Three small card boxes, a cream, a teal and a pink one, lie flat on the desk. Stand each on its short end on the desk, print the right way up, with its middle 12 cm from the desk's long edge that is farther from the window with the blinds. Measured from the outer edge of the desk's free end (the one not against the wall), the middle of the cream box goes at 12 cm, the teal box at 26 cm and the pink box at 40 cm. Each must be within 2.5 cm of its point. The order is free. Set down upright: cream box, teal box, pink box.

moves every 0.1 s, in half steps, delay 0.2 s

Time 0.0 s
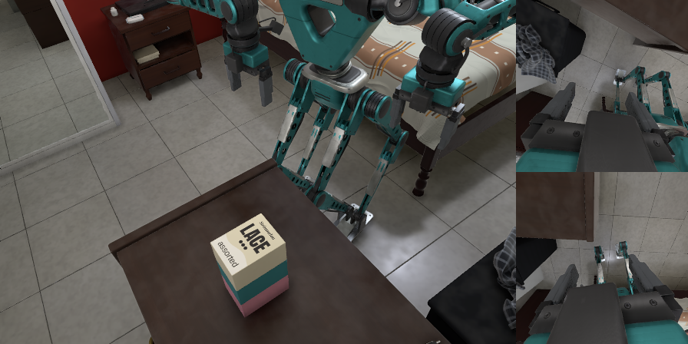C547 R484633440500600500428500569094e442587500 L570633395500600500428500569094e634570430

hold
R492500505 L493500496498500503500
R483502513 L485502491494502506500
R466502526 L466504479490504513500
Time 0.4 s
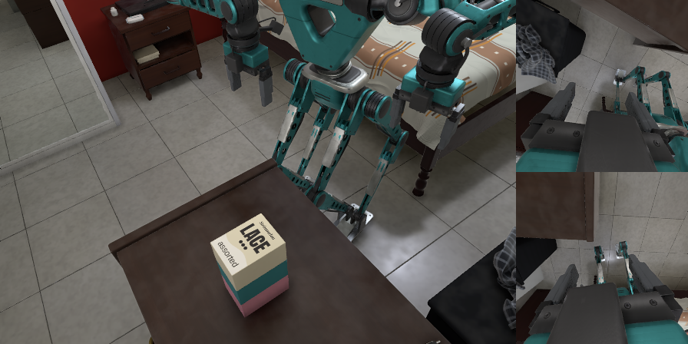C547 R483633440500600500428500569094e442587500 L569633395499600499428500569094e634570430

R445502541 L445508467483504520500
R428504552 L433512457480504525500
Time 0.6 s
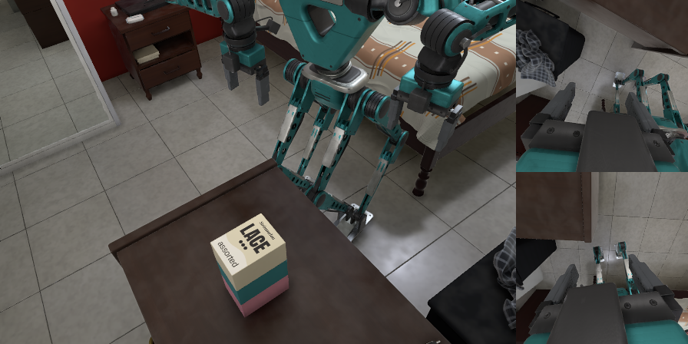C547 R480633443500600500428500569094e439587504 L566633393495600496429499570094e634572428

R422506560 L425512454478506529500
R419504561 L421510452475508529500
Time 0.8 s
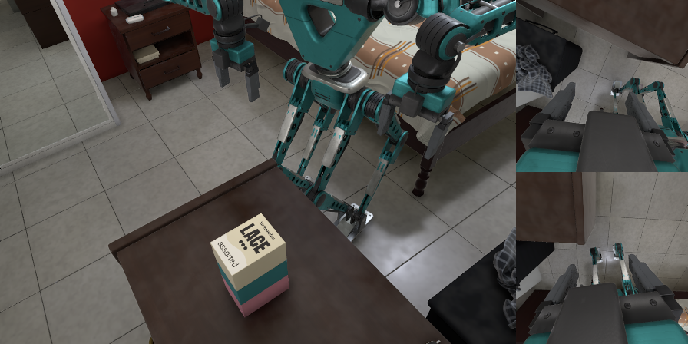C547 R472633449500600500428500569094e433588511 L558634388485598488430498572094e633576425

R418504562 L419508453475506529500e487554467
R423504558 L419508453475506529500e482550468
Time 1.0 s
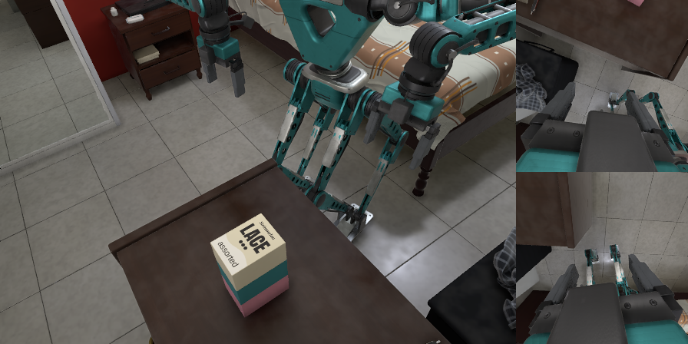C547 R462634456500600500428500569094e428590520 L550636383474594480433497574094e632582421

R432504550 L421510452475506529500e480516476
R450502540 L422508451474506531500e472478481
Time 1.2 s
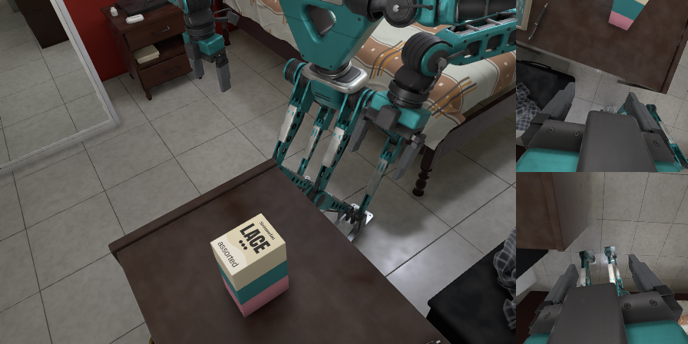C547 R454634462500600499428500569094e425591529 L541636378463589472435496576094e630587418

R467502527 L420506451474506531500e464466478
R483502513 L420506451475508529500
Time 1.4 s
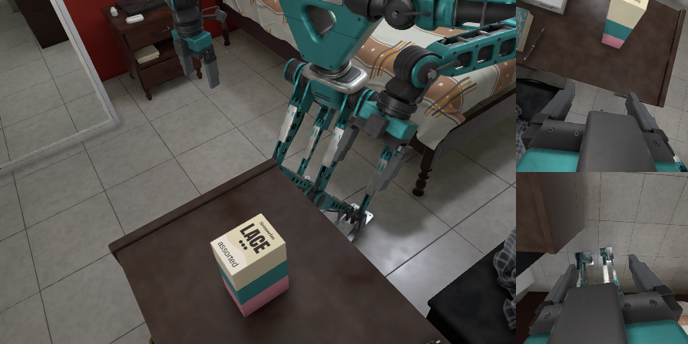C547 R448634467500600500428500569094e423591536 L532638372453581465437496577094e627585415

L421506452475508529500
L422504455475506529500
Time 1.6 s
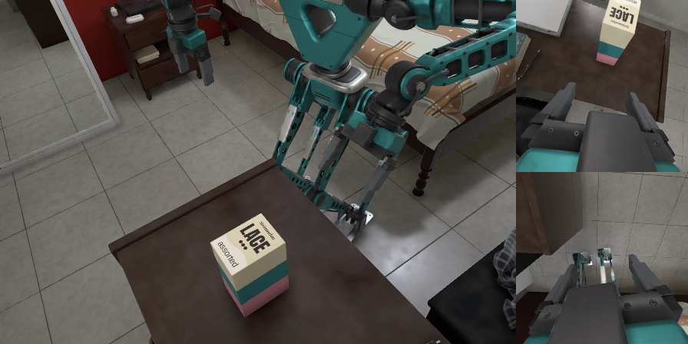C547 R446635469500600500428500569094e423592538 L523638367443572459439497579094e622581412

L426506460478506529500
L432506466479508527500e462538470
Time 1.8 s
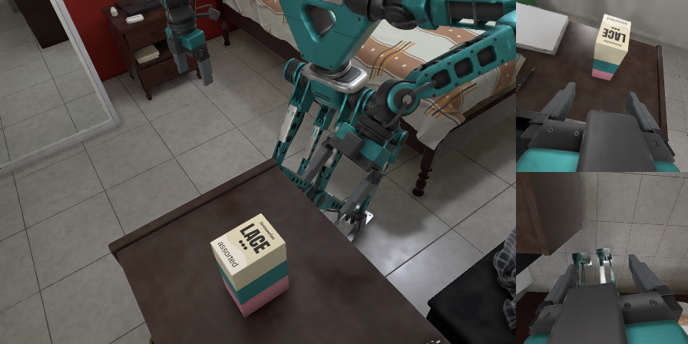C547 R445635469500600500428500569094e423592538 L515639361435561454441498581094e616581409

L445504471481506524500e472546476
L452500475482506522500e475544480
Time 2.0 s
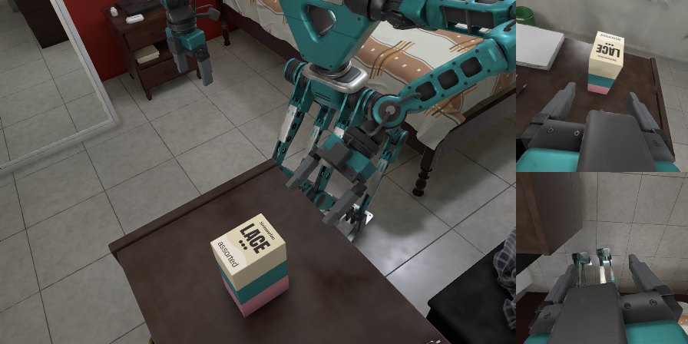C547 R446635469500600500428500569094e423592538 L507640357428550452444499583094e612585405

L467500478487504518500e478522487
L475500487490502513500e476504490
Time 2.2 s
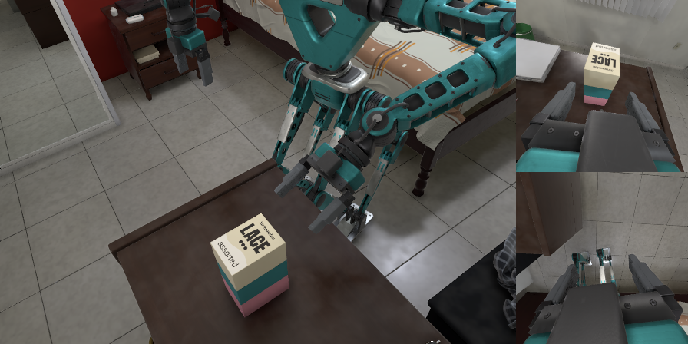C547 R446635469500600500428500569094e423592538 L502640354423541450446500584094e609589403

L484500495e481498493
L494500499499502502500e490500497
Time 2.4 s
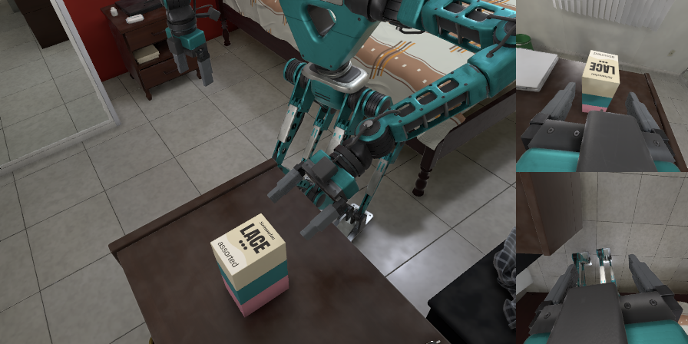C547 R446635469500600500428500569094e423592538 L499640353421535450446500584094e606590402

hold
hold
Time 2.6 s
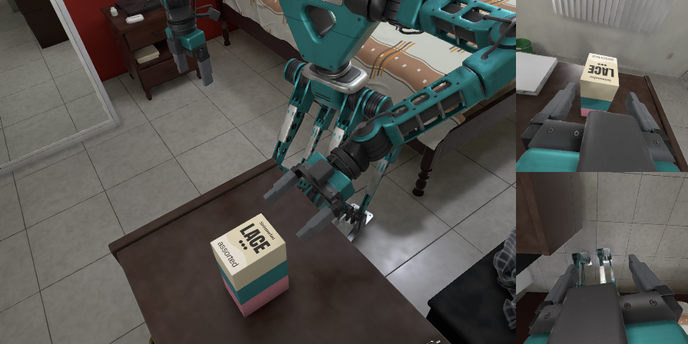C547 R446635469500600500428500569094e423592538 L498640353420534450447500585094e605590401

L487506490
L473512479
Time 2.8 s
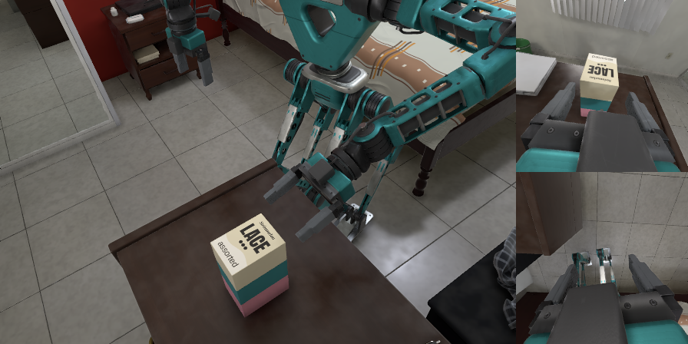C547 R446635469500600500428500569094e423592538 L498640353420535450447500585094e605590401

L459518468e428472484
L450524463500498500500e403462486
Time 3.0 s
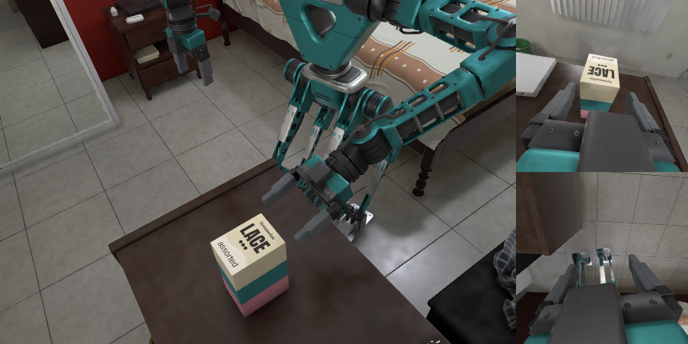C547 R446635469500600500428500569094e423592538 L495641350420534450447500585094e601589400

L448522466e397466492
L456518473e407472500
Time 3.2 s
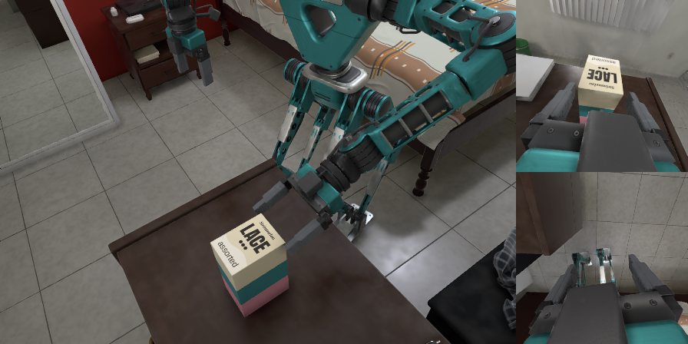C547 R446635469500600500428500569094e423592538 L490644346421534450447500585094e590585398

L470510480e430480504
L482506487e455486505
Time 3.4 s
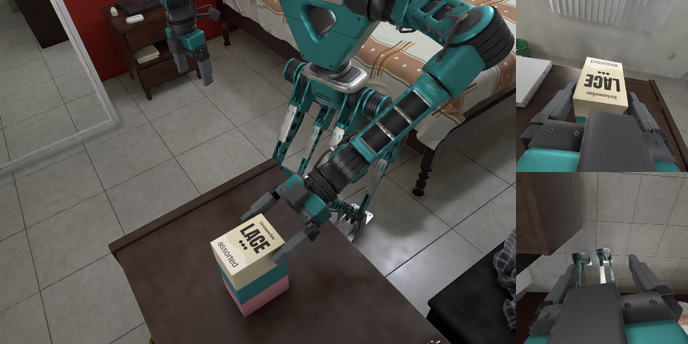C547 R446635469500600500428500569094e423592538 L485646343421534450447500585094e580582398

Le477492503
hold
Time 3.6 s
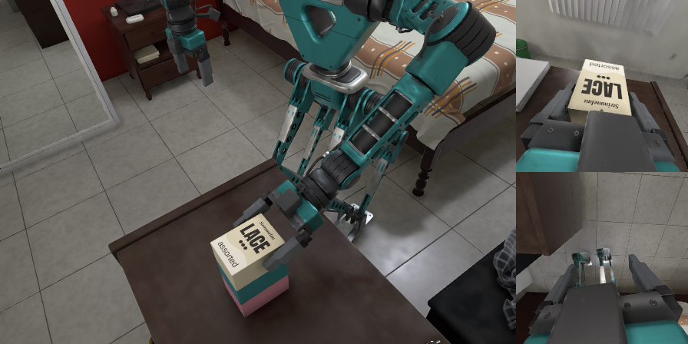C547 R445635469500600500428500569094e423592538 L482647342421534450447500585094e574581399

L500500500
hold
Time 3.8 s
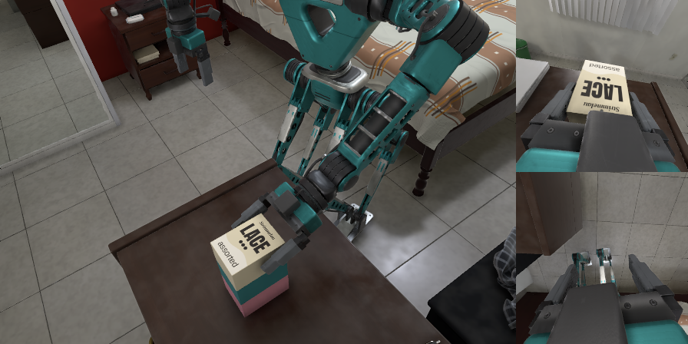C547 R446635469500600500428500569094e423592538 L482647341421534450447500584094e574580399

L500500500500500500497
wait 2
L500500500500500500496
hold
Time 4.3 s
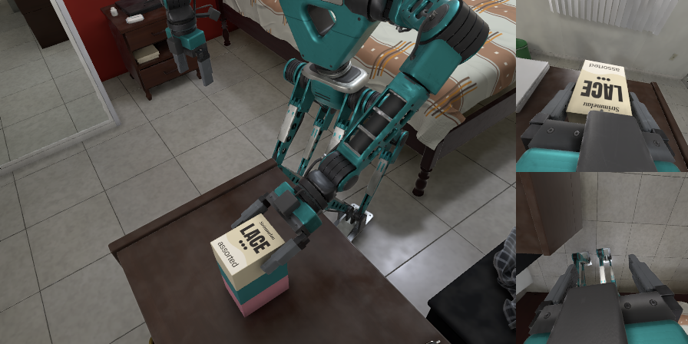C547 R446635469500600500428500569094e423592538 L482647341421534450447500585094e574580399

hold
L500500500500500500497
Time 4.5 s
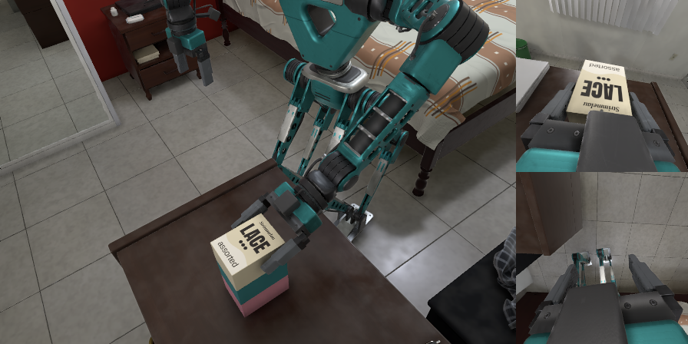C547 R446635469500600500428500569094e423592538 L482647341421534450447500585090e574580399

hold
L500500500500500500497
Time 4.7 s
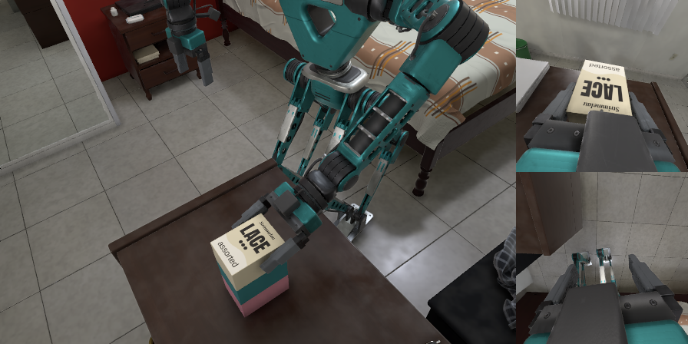C547 R446635469500600500428500569094e423592538 L482647341421534450447500585087e574580399

hold
hold
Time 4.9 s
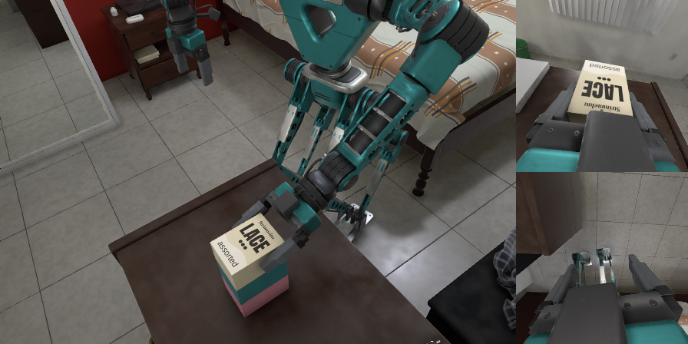C547 R446635469500600500428500569094e423592538 L482647341421534450447500585085e574580399

L500500500500500500497
hold
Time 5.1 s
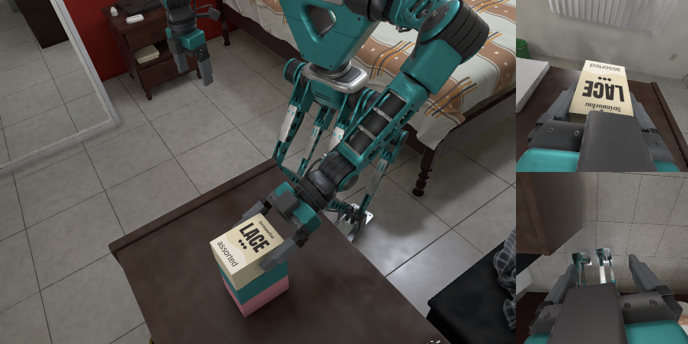C547 R446635469500600500428500569094e423592538 L482647341421534450447500585085e574580399

L500500500500500500496
L500500500500500500509
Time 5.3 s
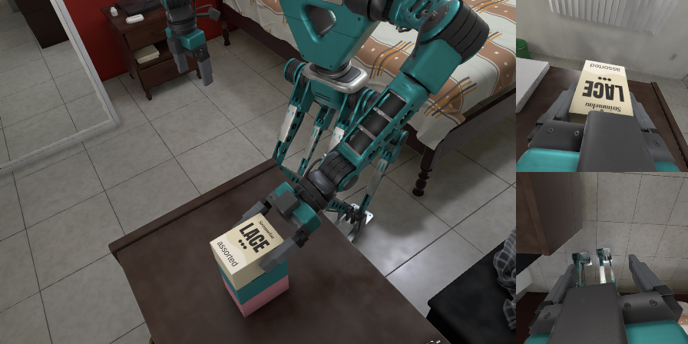C547 R446635469500600500428500569094e423592538 L482647341421534450447500585084e574580399

L502498501
L504490505
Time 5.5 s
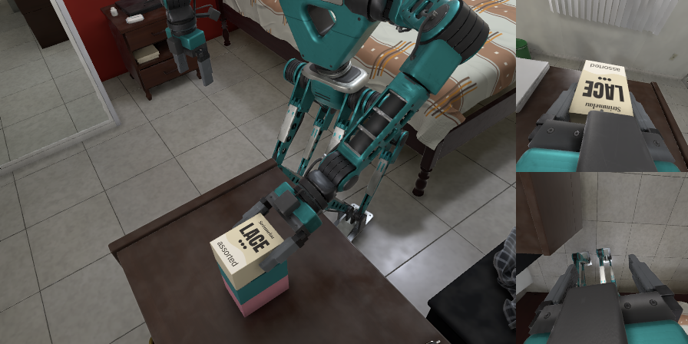C547 R446635469500600500428500569094e423592538 L482647341421534450447500585084e574580399

L508476510e527490502
L520458524497504498500e551480505
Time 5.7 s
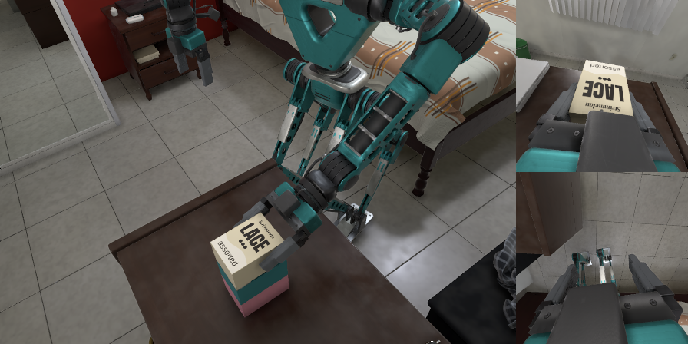C547 R446635469500600500428500569094e423592538 L483646342421535450447500584084e574580399

L534444537493510496500e573472511
L545440553486520492500e590472517
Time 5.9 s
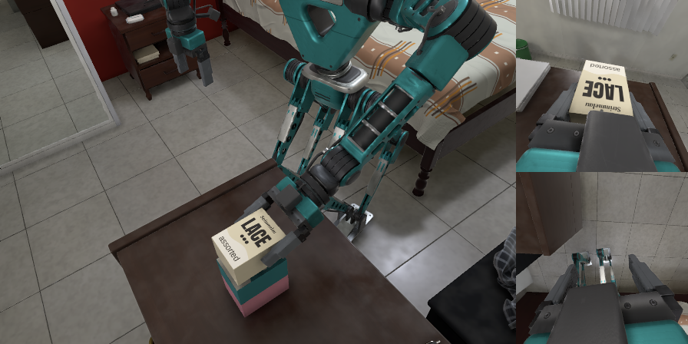C547 R445635469500600500428500569094e423592538 L485642344421535450447501585084e580577399

L554448565482526487500e598476524
L559454569482528484500e598482531
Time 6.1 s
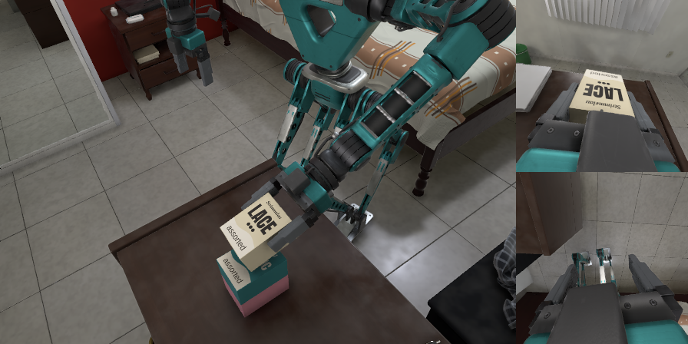C547 R445635469500600500428500569094e423592538 L490635350418535454453507588084e589574401

L560458571482530484500e599492537
L561462572480530483500
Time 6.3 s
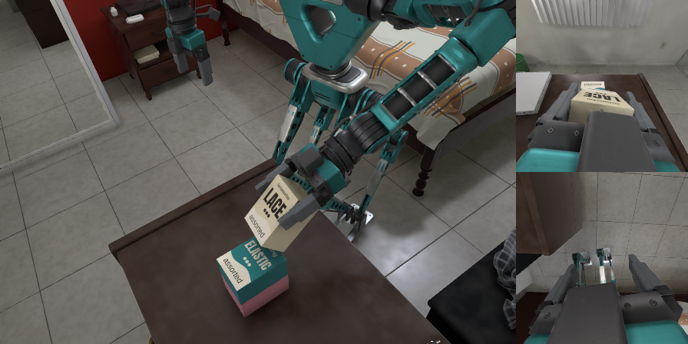C547 R446635469500600500428500569094e423592538 L496630357416537460463516592084e600572405

L561466570479528485500
L553470563482526487500
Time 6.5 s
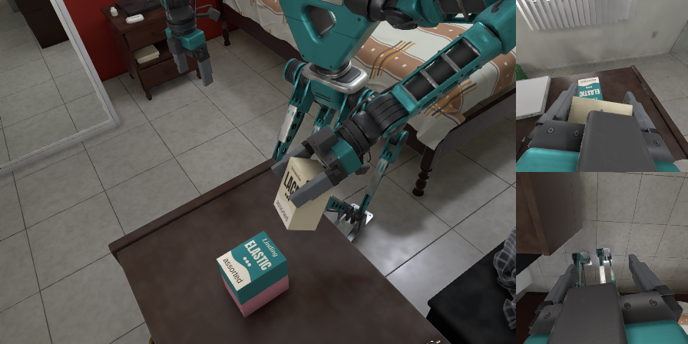C547 R446635469500600500428500569094e423592538 L503625365414539467475525594084e611571410

L545476553487522487500
L543478549488520488500
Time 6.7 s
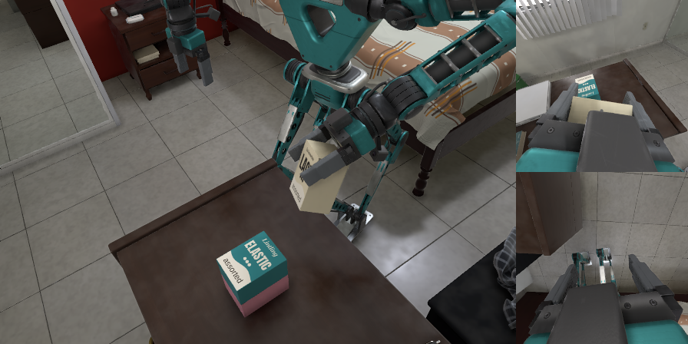C547 R446635469500600500428500569094e423592538 L509622372413541473486533593084e621574414

L543478549486522489500e552520538
L543478549482524487500e542506539
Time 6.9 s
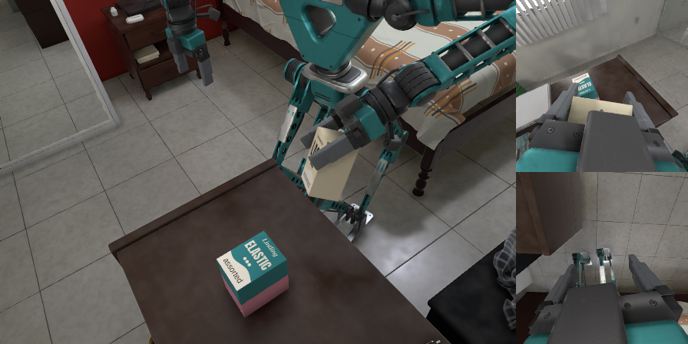C547 R445635469500600500428500569094e423592538 L514619378413544477494537593084e628577418

L534482540486520489500e531502533
L524490526491516492500e520502521
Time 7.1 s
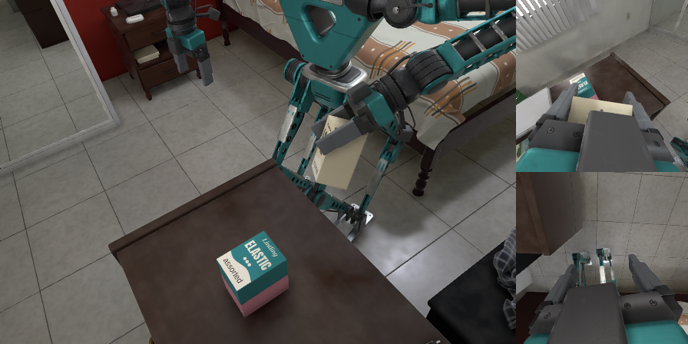C547 R446635469500600500428500569094e423592538 L519617384413546482505544590084e633578423

L512496512e508502510
hold
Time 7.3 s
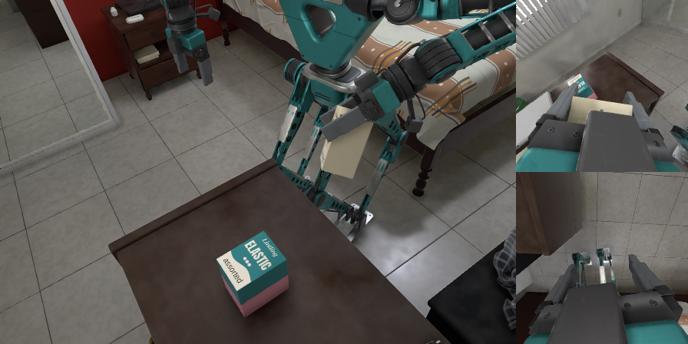C547 R446635469500600500428500569094e423592538 L521615387413548486512547588084e635578425

L502500501498500499500
hold
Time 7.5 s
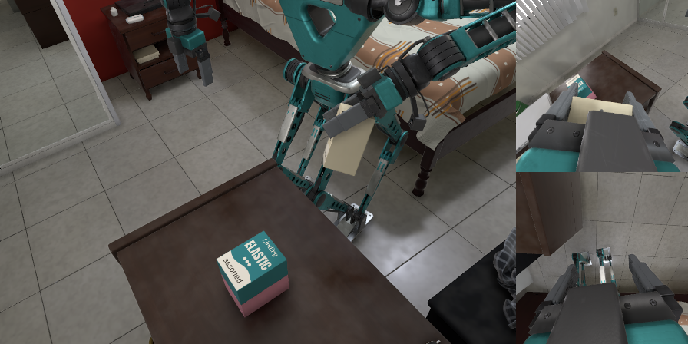C547 R446635469500600500428500569094e423592538 L522615387414548487513547587084e635578426

hold
hold
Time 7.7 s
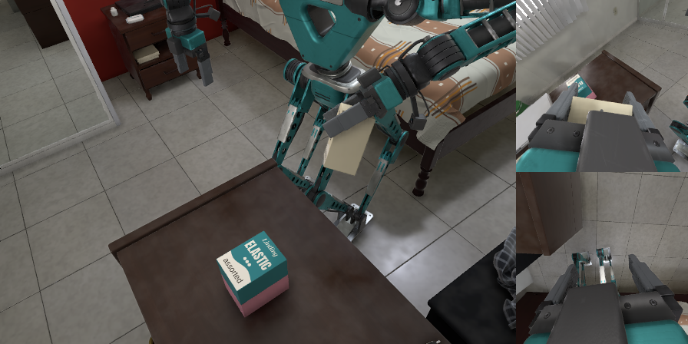C547 R446635469500600500428500569094e423592538 L522615387414549486513547587084e635578426

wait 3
L499502497501500498500
L499506495504500498500e498514492
L495512492504500498500e499528486
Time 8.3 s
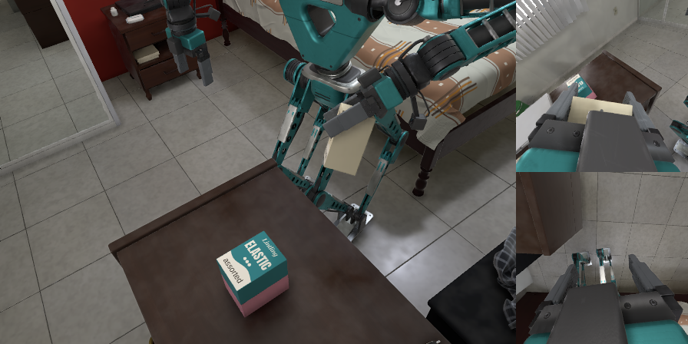C547 R446635469500600500428500569094e423592538 L522616387414549487513547588084e635578426

L494516491505500496500e495534481
L492520493506502494500e495546478
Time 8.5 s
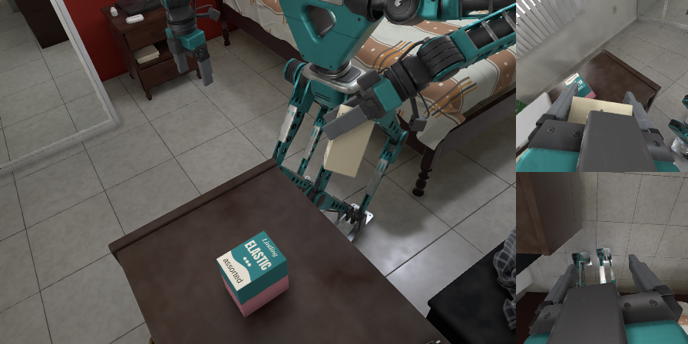C547 R446635469500600500428500569094e423592538 L521617386414550487513545588084e635581424

L491522492508500495500e491558476
L487524490508500495500e486566473
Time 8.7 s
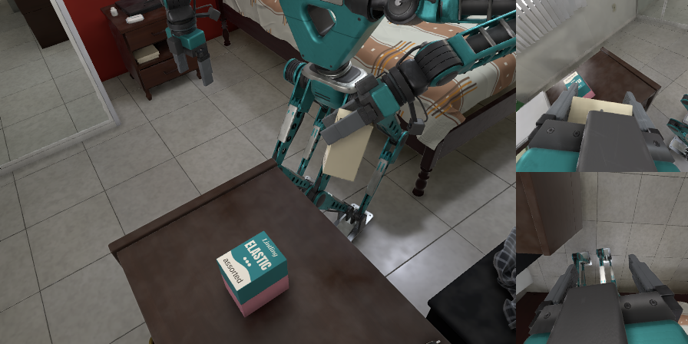C547 R446635469500600500428500569094e423592538 L521619386415552489515543589084e634586422

L483530490509500494500
L476540490511500490500e468578464
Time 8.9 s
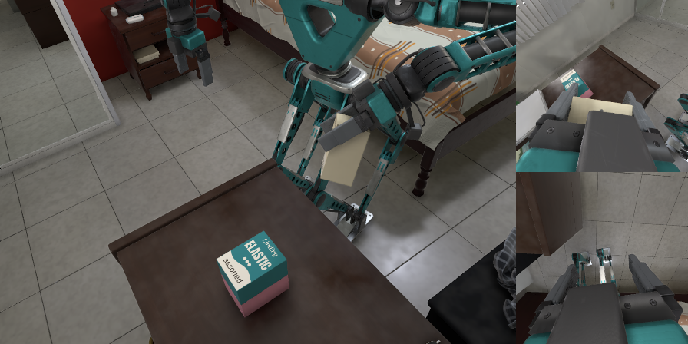C547 R446635469500600500428500569094e423592538 L519622384416554491516540590084e633593419

L465550493512500488500e451578461
L450556498514500488500e438572460
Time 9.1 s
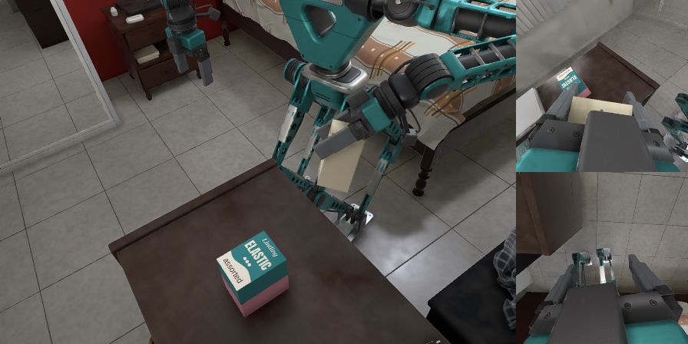C547 R446635469500600500428500569094e423592538 L517626383418557493517535592084e629602415

L439558505516500486500e426566460
L433558511516500486500e423558465
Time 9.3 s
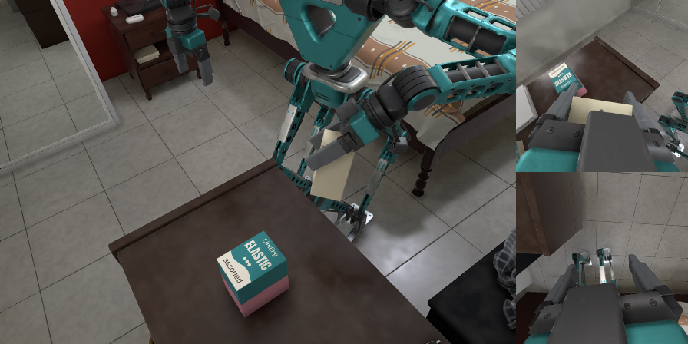C547 R446635469500600500428500569094e423592538 L511633383421562497519529594084e622610410

L428552515514498488500
L426546521514498488500
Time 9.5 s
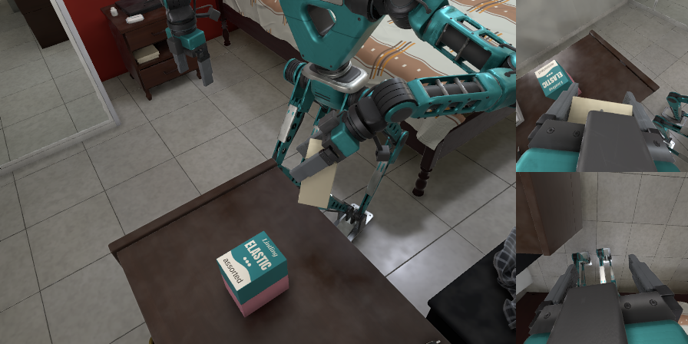C547 R446635469500600500428500569094e423592538 L503639384425566501521522595084e613617406

L428540526513500489500
L429534529512500491500e419538491
